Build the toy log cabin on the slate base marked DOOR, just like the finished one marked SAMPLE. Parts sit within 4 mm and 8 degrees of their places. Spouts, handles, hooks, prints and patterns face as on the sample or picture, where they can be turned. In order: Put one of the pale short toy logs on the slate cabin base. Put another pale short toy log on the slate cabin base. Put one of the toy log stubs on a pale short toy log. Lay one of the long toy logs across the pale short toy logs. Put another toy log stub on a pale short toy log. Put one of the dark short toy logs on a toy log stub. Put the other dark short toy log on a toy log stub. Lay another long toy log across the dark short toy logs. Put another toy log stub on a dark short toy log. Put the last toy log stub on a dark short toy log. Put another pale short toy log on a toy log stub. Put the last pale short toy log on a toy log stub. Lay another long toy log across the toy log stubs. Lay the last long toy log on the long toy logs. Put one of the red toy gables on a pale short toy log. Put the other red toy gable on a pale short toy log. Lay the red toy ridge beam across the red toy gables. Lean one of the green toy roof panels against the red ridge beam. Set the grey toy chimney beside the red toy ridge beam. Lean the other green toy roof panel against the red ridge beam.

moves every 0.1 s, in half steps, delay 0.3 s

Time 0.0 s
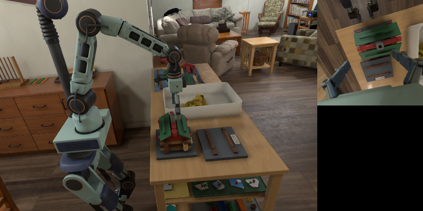C529 R511633466500600500495500600138e433523460

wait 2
B500502500
B500505500
B500508500
B500510500
B501511500
B501513500
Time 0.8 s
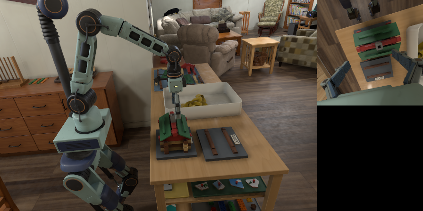C529 R511633468500600500495500600138e433523461

B501516500
B500519501
B500520501
B501522500
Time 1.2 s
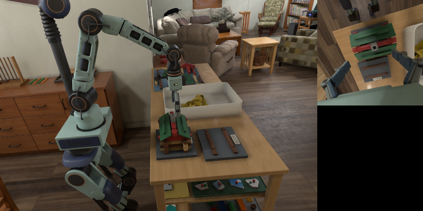C529 R511633473500600500495500600138e433523466

B501524500
B501526500
B501527500
B501529500
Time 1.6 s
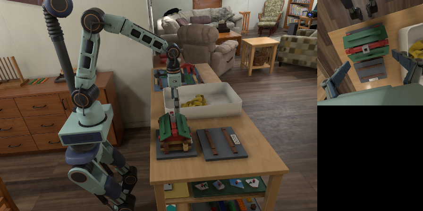C529 R511633482500600500494500600138e433523474

B501531501
B501532501
B501534500
B501535500
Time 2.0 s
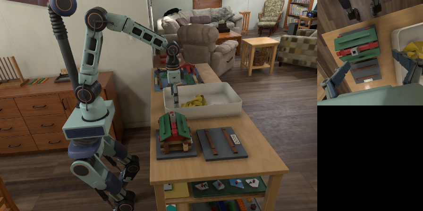C529 R511633495500600500494500600138e433523486

B501536501
B501537501
B501538500
B501538500
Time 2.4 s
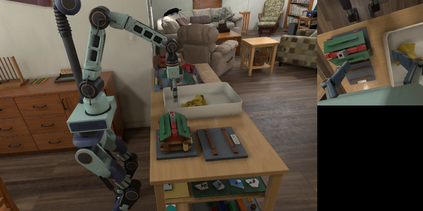C529 R510633510500600500494500600138e433523501

B501539501
B502540501
B502540500
B501540500
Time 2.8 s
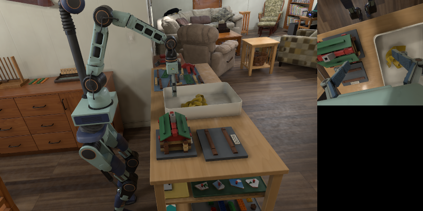C529 R510633527500600500494500600138e432523518

B501540501
B501540501
B501540500
B501540500
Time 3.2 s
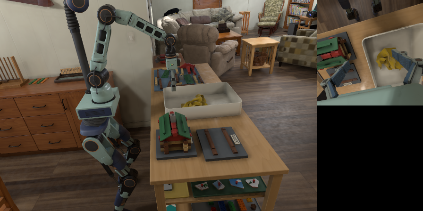C529 R510633545500600500494500600138e432523535

B502539501
B502538501
B501538500
B501537500
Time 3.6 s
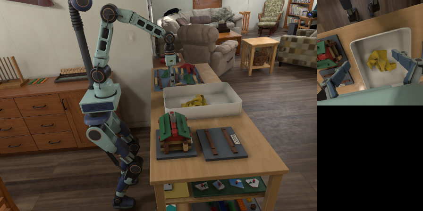C529 R509633562500600500494500600138e432523553

B501536500
B501535501
B501533501
B501532500
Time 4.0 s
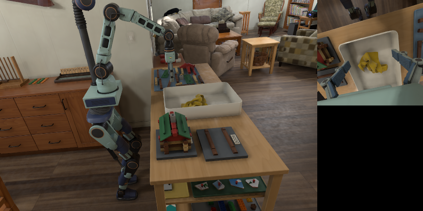C529 R509633579500600500494500600138e431523570

B501531500
B501529500
B501527501
B501526501
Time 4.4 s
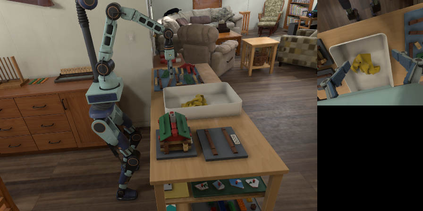C529 R508633594500600500493500600138e431523585

B501524500
B501522500
B500520500
B500518500
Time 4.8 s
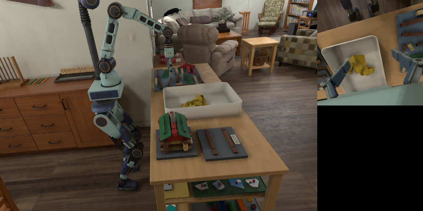C529 R508633606500600500493500600138e431523597

B501516500
B501514500
B500512500
B500509500
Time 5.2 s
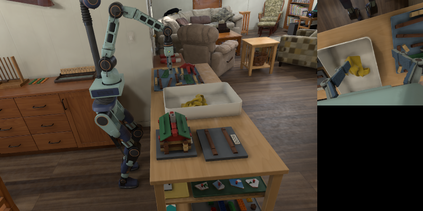C529 R508633614500600500493500600138e430523606

B500507501
B500505501
hold
hold
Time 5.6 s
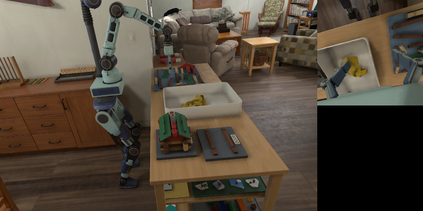C529 R508633619500600500493500600138e430523611

hold
hold
R501500504500498500460
R504500521501494499460
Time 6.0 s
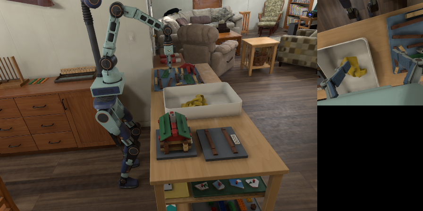C529 R508633620500600500493500600138e430523612

R505500545503486500460
R508502572506478500460
R512506594507472499460
R515516611509466497460
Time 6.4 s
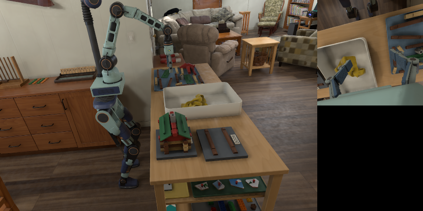C529 R508633623500600501490499599121e430523613

R516526621510464496460
R517534619511464495461
R516536618510462493500
R516536621510462493500
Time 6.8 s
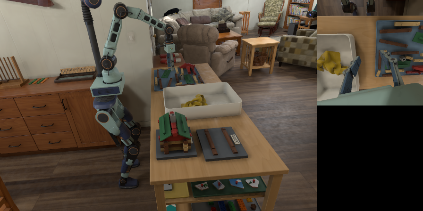C529 R510635645500600506467494594064e435525616

R516536621510462493500
R517536619511462492500
R516536621511462492500
R516536621510464490500
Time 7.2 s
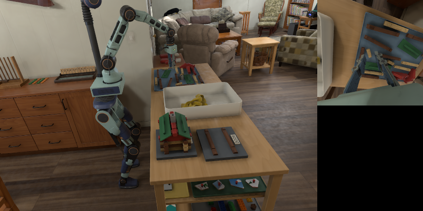C529 R513643671501599513442490581032e445530622

R516536621510464487500
R516536621510462487500
R517536619510464487500
R517536616510464487500
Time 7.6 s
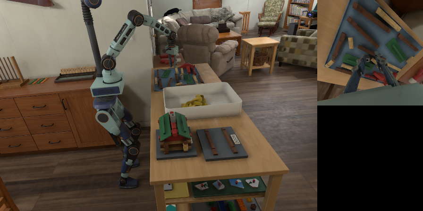C529 R516651697502598521421489560032e456540630

R516536618510464487500
R517538616509464486500
R517542616510464485500
R516548609510466485500
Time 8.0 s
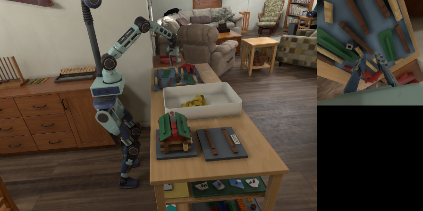C529 R519659724503596528407492535032e464553642

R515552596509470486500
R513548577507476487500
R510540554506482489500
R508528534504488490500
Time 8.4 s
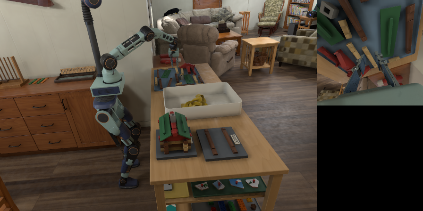C529 R522668748503594535400500509032e470571656

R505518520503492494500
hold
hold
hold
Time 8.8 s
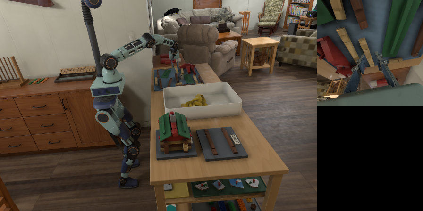C529 R523676759504592539400506496032e470586664

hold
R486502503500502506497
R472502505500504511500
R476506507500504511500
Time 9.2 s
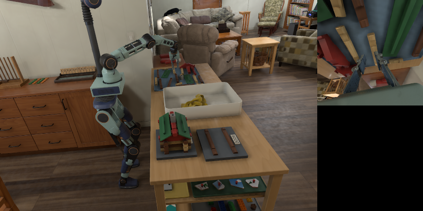C529 R523677760505592539400507495032e470587665

R491510505
R499510501500500503500
hold
hold
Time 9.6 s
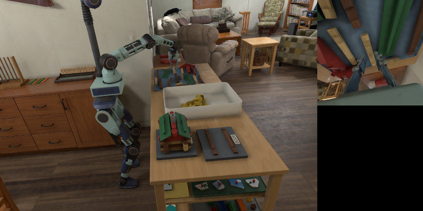C529 R519678761499592539400501498029e469588665

hold
R501514507
R501528513
R500534514
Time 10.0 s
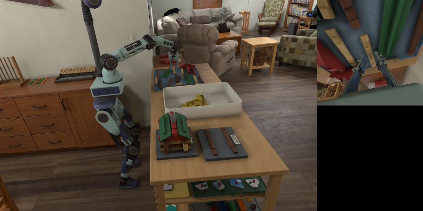C529 R519679761499592539400500497029e470589666

R501524510
R500514506
R500506503
hold
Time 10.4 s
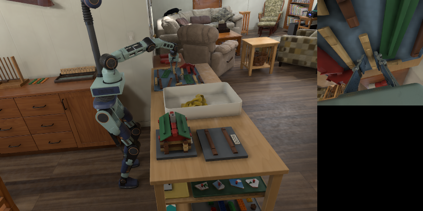C529 R519684763499592539400500497029e469595668

hold
R500500500500500500470
hold
hold
hold
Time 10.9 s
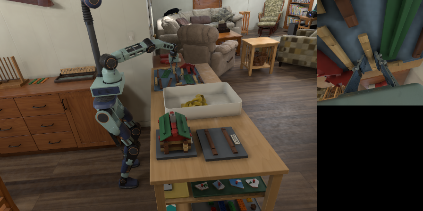C529 R519685764499592539400500497029e468597669

hold
hold
R501478499
R502456493500502500500
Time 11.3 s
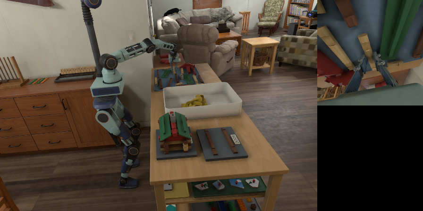C529 R519685764499592539400500497022e468597669

R506442466499508501500
R511444437497512503500
R517454406496516504500
R518472386494520503500
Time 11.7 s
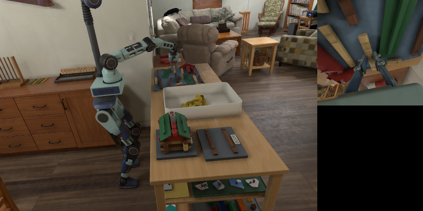C529 R519681763499592539400500498022e469593668

R518480377494520503500
R518482377494520503500
R520484376496520504500e499444424
R518486377496520504500e497452425
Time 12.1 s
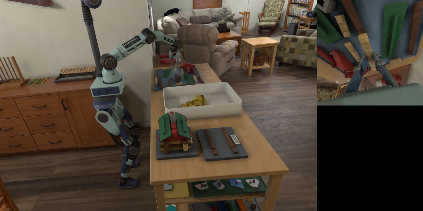C529 R523671744503593537401499510022e471573654

R520486376494520503500
R520486376494520503500
R519486379496520501500
R521486377496520501500
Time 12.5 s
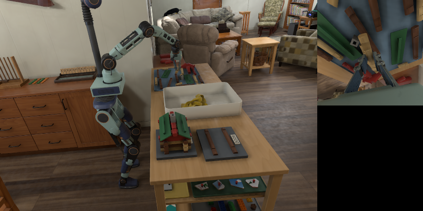C529 R528667717507594533403498526022e471559637

R520486376496520501500
R520486376496520501500
R521486377497520500500
R521486375497520500500
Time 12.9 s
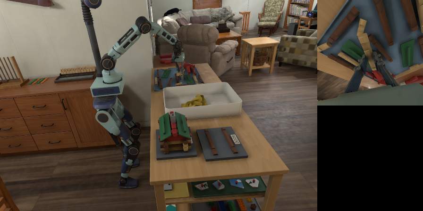C529 R532664690511595529409498540022e467550623

R520486376499520501500
R520486376499520501500
R519486379497522500500
R519486379497522500500
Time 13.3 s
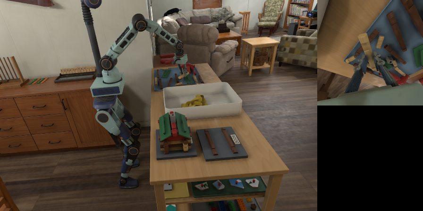C529 R537661663515596525416499554022e463545611

R520486376499520499500
R521486375499520499500
R520486376499522499500
R519488379499520499500
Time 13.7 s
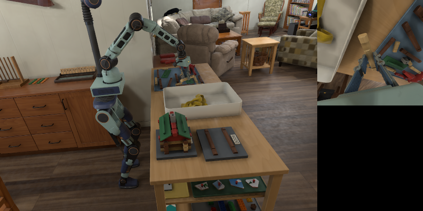C529 R542658636519596521426499567022e459542600

R520492376497520497500
R520494373499522499500
R520494376500522497500
R520496376500520497500
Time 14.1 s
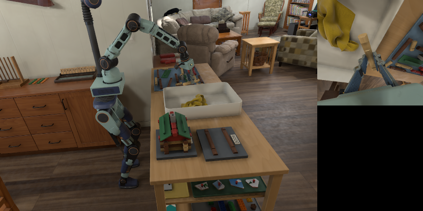C529 R547655609523596518437501577022e456542591

R520496376499520496500
R520494376500520497500
R521494377502522496500
R521496375500522494500
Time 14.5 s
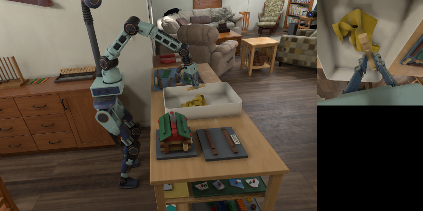C529 R552654582527595514450501587022e456546582

R520496376500520494500
R519498379502520496500
R518516383502522496500
R518538391500522494500
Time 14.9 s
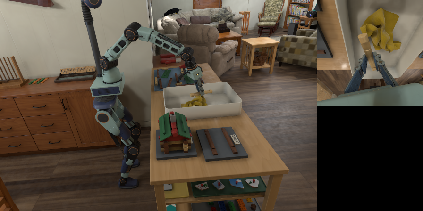C529 R557653555531594510464502593022e457554572

R516566415500520494500
R511584439500518494500
R508582459500516494500
R505564473499512496500
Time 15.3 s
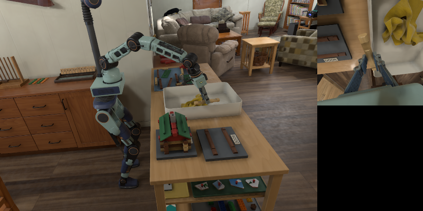C529 R561656529535593507480501598022e461568563

R502544484500508497500
R502526493
R502510496500502500500
hold
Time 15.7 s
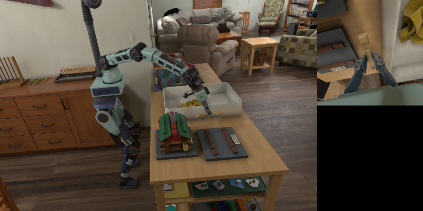C529 R563673519539592503491500600022e464581558

hold
hold
hold
B500497500
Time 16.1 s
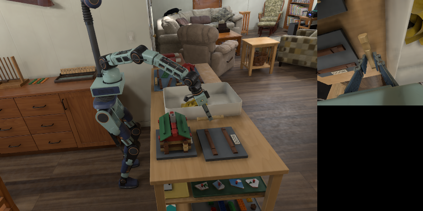C529 R563676517539592503493500600022e464584558

B500493500
B500489500
B501484499
B501479499
B501476499
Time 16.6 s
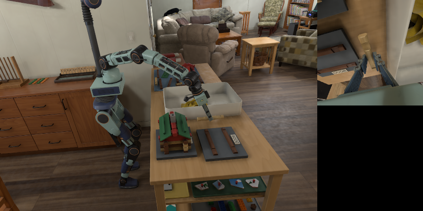C529 R563676516539592503493500600022e465584557

R500500500 B500473499
B501470499
B501467499
B501465499
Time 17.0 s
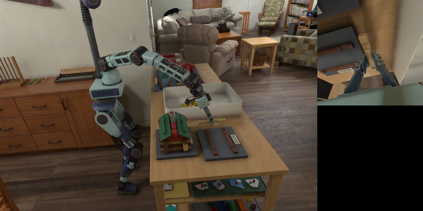C529 R564676507539592503493500600022e465584548

B501463499
B501463499
B501463499
B501464499
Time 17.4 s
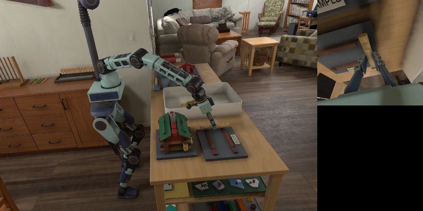C529 R565676493539592502494500600022e466584534

B501465499
B501466499
B501469499
B501472499
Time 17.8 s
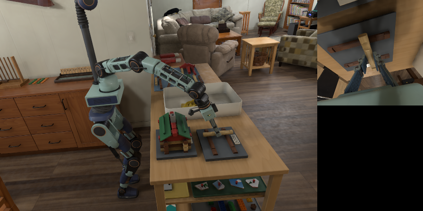C529 R566676476539592502494500600022e467584517

B500475499
B500479499
B501483499
B501488499
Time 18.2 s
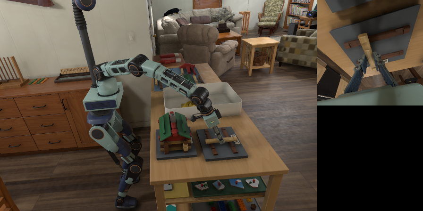C529 R567676462539592502494500600022e468584503

B500492500
hold
hold
hold
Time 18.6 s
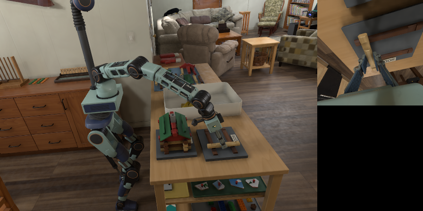C529 R567676453539592502495500600022e469584495

hold
hold
R503510500
R506518497
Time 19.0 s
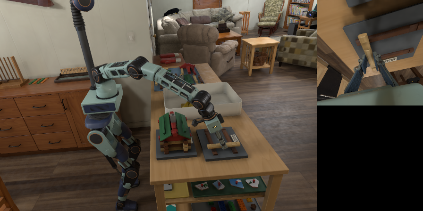C529 R567676453539592502495500600022e469584495

R504522499
R501520499
R500516500
R500510500
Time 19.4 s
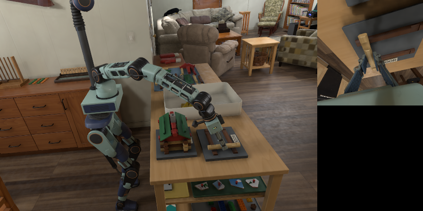C529 R568678453539592502494500600022e470586495

hold
hold
R500502500500500500510
hold
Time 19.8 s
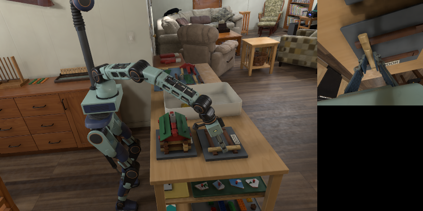C529 R568682452539592502495500600022e470588494

hold
hold
R497496500
R490480498
